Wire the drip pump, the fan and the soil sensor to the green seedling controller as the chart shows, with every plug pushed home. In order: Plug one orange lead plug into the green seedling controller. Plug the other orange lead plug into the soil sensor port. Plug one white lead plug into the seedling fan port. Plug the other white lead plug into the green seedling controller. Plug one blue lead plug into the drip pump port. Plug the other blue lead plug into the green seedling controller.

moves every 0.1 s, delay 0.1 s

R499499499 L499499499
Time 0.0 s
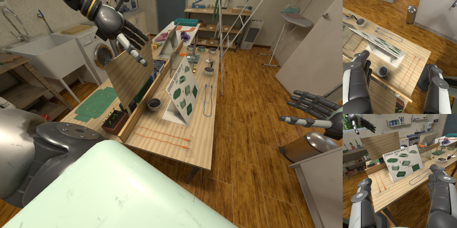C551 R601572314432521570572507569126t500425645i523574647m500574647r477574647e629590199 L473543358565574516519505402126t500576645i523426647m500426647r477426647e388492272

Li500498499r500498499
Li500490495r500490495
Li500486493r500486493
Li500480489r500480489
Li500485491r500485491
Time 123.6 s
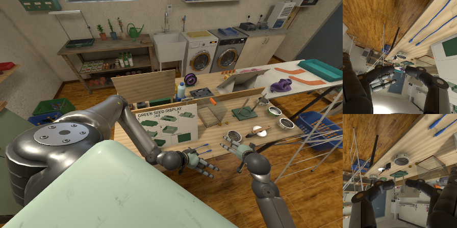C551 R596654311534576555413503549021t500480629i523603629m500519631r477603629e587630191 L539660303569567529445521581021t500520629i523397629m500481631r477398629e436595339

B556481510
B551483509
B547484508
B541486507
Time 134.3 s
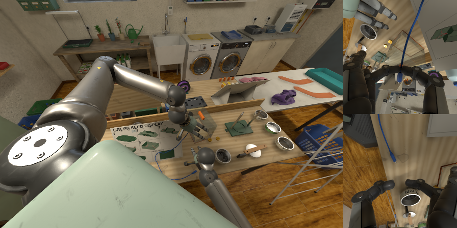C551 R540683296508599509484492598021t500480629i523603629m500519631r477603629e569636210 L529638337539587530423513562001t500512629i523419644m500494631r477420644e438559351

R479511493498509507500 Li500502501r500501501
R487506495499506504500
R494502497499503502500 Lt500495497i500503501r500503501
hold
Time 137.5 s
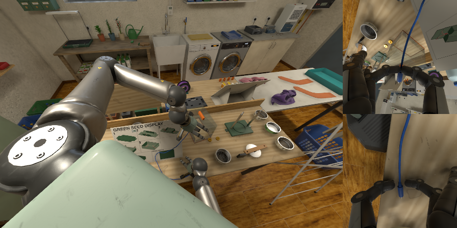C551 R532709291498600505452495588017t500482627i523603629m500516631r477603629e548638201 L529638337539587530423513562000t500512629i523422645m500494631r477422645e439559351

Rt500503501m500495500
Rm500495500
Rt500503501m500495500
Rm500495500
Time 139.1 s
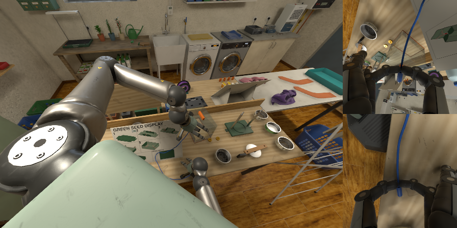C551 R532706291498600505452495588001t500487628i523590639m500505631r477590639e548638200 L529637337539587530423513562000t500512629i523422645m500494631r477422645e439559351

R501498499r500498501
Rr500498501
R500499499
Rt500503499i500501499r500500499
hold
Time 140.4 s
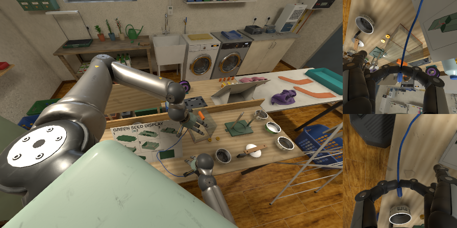C551 R538689292501600508449494586000t500487629i523579644m500506631r477580645e556638200 L529633342540585535421511561000t500512629i523422645m500494631r477422645e437557351

R534467505505494492500t500507496m500488492r500499500e533495504 L499490510504498499500
R536467505505493492500t500508495m500487491e529494502 L499491509503499499500
R538466505506493492500t500507496i500499501m500488492 L499493507503499499500
R537467505506494492500t500504498m500493496r500499500 L499495504
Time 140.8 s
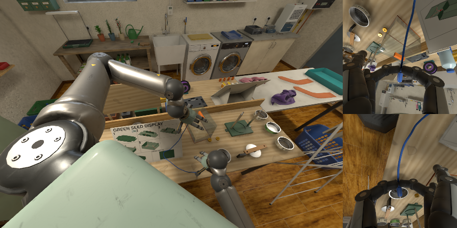C551 R553675295511598516441493580000t500488628i523579645m500505631r477578645e569637201 L528630347540582541420510560000t500512629i523422645m500494631r477422645e435555350

R536468505505494492500t500503499i500502499m500494497r500503499 L500496501501499500500
R537467505505493492500i500505497r500505497
R537467505506493492500i500506497r500506497
R537468505506494492500t500504498i500505497r500505497
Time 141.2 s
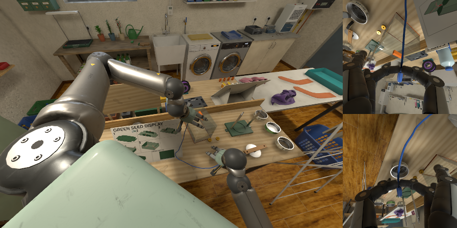C551 R569661298520594526432494573000t500487629i523581644m500505631r477581644e579634200 L528629348540581542420509559000t500512629i523422645m500494631r477422645e435555350

R537467505506494491500i500504498r500504498
R537467505506494491500
R536468504506494492500r500502499
R537468504506494492500
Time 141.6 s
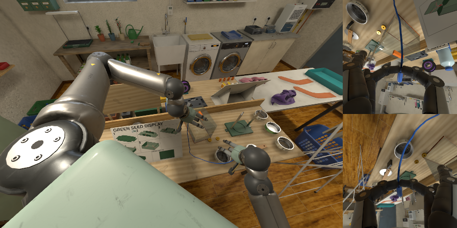C551 R586647301528589537425497566000t500487629i523586641m500506632r477585641e584632199 L528629348540581542420509559000t500512629i523422645m500494631r477422645e435555350

R534470504505494492500
R529474503504495493500
R522480502504497495500i500502499r500502499
R515486501503498496500i500501499e501500503
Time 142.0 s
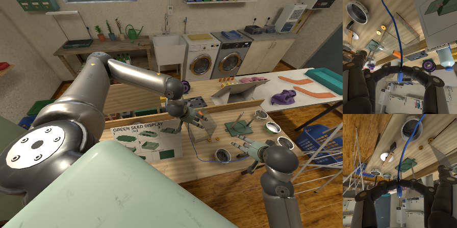C551 R600635303533583545420500559000t500487629i523586641m500506632r477586641e582633199 L528629348540581542420509559000t500512629i523422645m500494631r477422645e435555350

R508492501r500501500
R504496500501500498500
hold
hold
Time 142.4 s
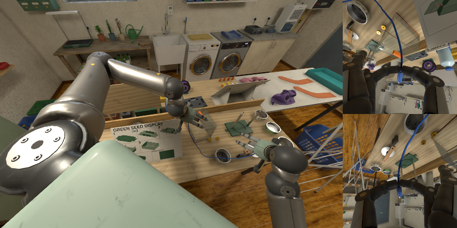C551 R603632304535580548419501558001t500487629i523587640m500506632r477588640e582633200 L528629348540581542420509559000t500512629i523422645m500494631r477422645e435555350

hold
hold
R498499499
hold
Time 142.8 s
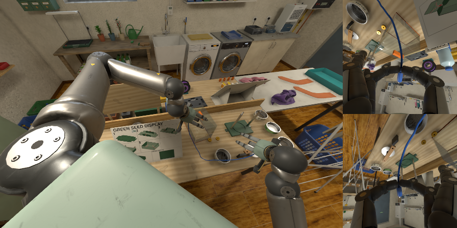C551 R603632303536580548419501558001t500487629i523587640m500506632r477588641e582633199 L528629348540581542420509559000t500512629i523422645m500494631r477422645e435555350

hold
hold
hold
hold
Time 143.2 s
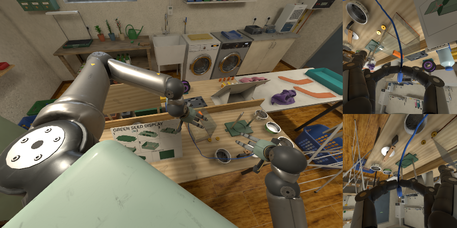C551 R603632304536580548419501558001t500487629i523587640m500506632r477588641e583632199 L528629348540581542420509559000t500512629i523422645m500494631r477422645e435555350

hold
B498501500
B492503498
R499499498500499500500 B483505496
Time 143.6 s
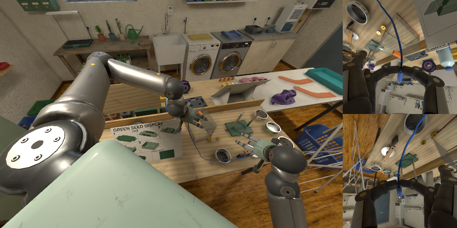C551 R602632303535580548419501558000t500487629i523587640m500506632r477588641e583632199 L527629348540582542420509559000t500512629i523422645m500494631r477422645e435555350

R497498497 L497498497 B475508495
B467511493
B459514491
B454516490
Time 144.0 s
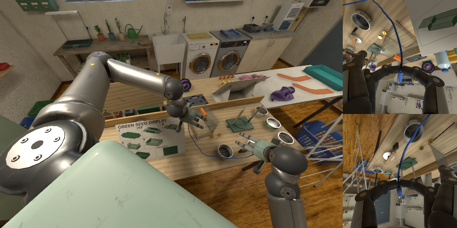C551 R602632303535581548418501558000t500487629i523587640m500506632r477588641e583633200 L527629348540582542420509559000t500512629i523422645m500494631r477422645e435554351

B449518489
B443520488
B441521488
B437522487
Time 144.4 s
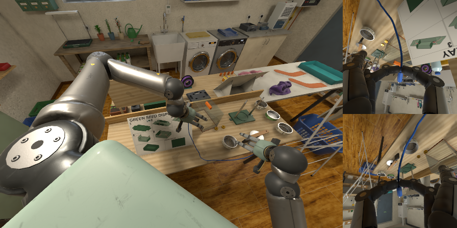C551 R602632303535581548418501558000t500487629i523587640m500506632r477588641e584633202 L527629348540582542420509559000t500512629i523422645m500494631r477422645e436555352

B435523486
B433524485
B435523486
B435522486
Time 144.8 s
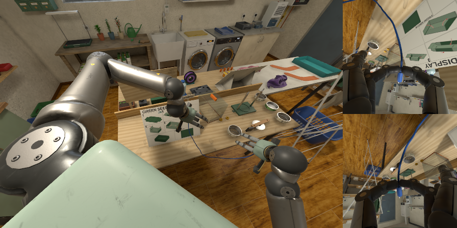C551 R602632304535580548418501558000t500487629i523587640m500506632r477588641e585633203 L527628348540581542420509559000t500512629i523422645m500494631r477422645e437555353

B439521487
B442520487
B446519488
B451517490
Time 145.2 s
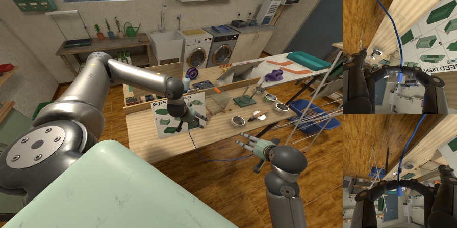C551 R603632304535580548418501558000t500487629i523587640m500506632r477588641e585633203 L528629349540581542420509559000t500512629i523422645m500494631r477422645e437555352

B458515492
B465512493
B473509494
B480507495
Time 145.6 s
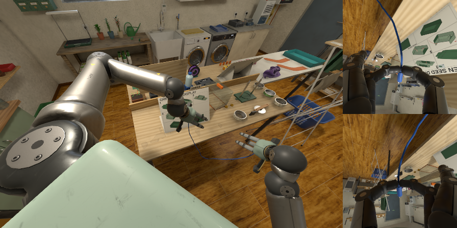C551 R603632304535580548418501558000t500487629i523587640m500506632r477588641e584633202 L528629349540581542420509559000t500512629i523422645m500494631r477422645e437555352

B488504497
B496502499
B498504498
B495510494
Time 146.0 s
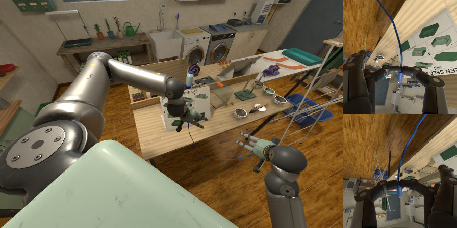C551 R603632304535580548418501558000t500487629i523587640m500506632r477588641e582633201 L528629349540581542420509559000t500512629i523422645m500494631r477422645e435555351

B490517490
B486523486
B483530483
B480536480
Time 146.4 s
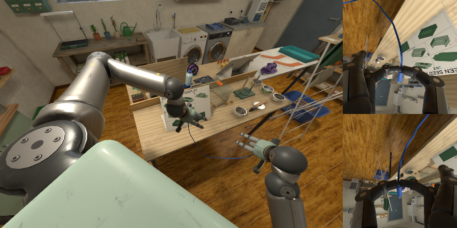C551 R602632303535580548418501558000t500487629i523587640m500506632r477588641e583633200 L527629348540582542420509559000t500512629i523422645m500494631r477422645e434555350

B477541477
B475545473
B473550470
B471553469
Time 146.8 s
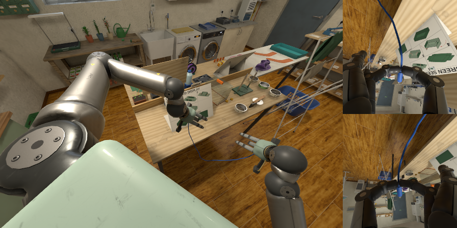C551 R602632304535581548418501558000t500487629i523587640m500506632r477588641e584633200 L527629348540582542420509559000t500512629i523422645m500494631r477422645e436555350

B469556468
B467560466
B467561465
B467562464
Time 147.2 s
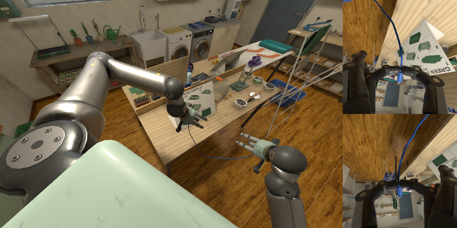C551 R602632304535580548418501558001t500487629i523587640m500506632r477588641e586633201 L527629348540581542420509559000t500512629i523422645m500494631r477422645e437555350

B466563464
B467561464
B467562464
B468560466
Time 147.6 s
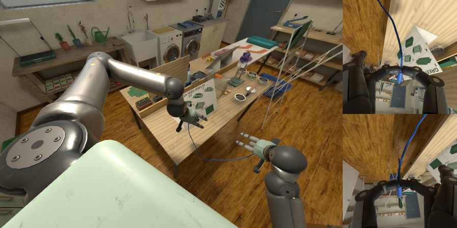C551 R603632304535580548418501558001t500487629i523587640m500506632r477588641e586633201 L528629349540581542420509559000t500512629i523422645m500494631r477422645e437555350

B468557467
B470554468
B472552470
B474547473
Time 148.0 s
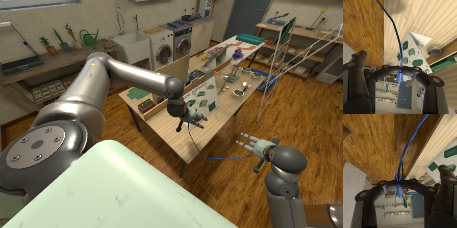C551 R603632304535580548418501558001t500487629i523587640m500506632r477588641e586633201 L528629349540581542420509559000t500512629i523422645m500494631r477422645e437555350

B477542476
B479537478
B482532481
B486525485
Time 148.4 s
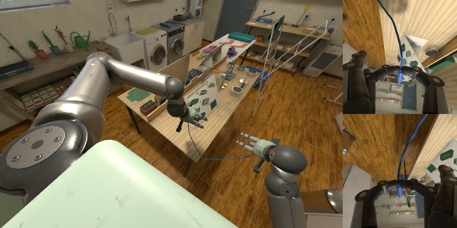C551 R603632304535580548418501558001t500487629i523587640m500506632r477588641e585633200 L528629349540581542420509559000t500512629i523422645m500494631r477422645e437555350

B489519489
B492513492
B496507496
B499503499
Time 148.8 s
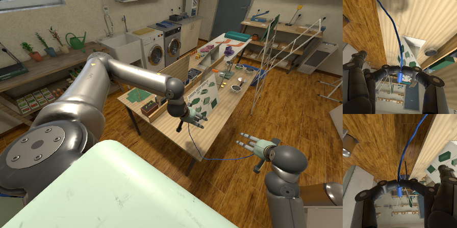C551 R603632304535580548418501558001t500487629i523587640m500506632r477588641e583633200 L528629349540581542420509559000t500512629i523422645m500494631r477422645e436555350

B500504499
B499508497
B497512496
B496516495
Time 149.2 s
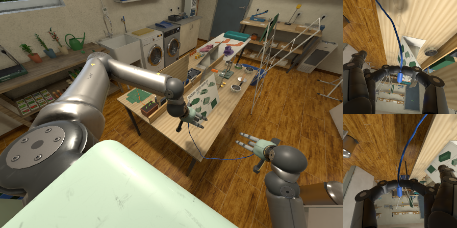C551 R602632304535581548418501558001t500487629i523587640m500506632r477588641e581633200 L527629349539582542420509559000t500512629i523422645m500494631r477422645e434555350

B496521493
B496525491
B495528490
B494531490
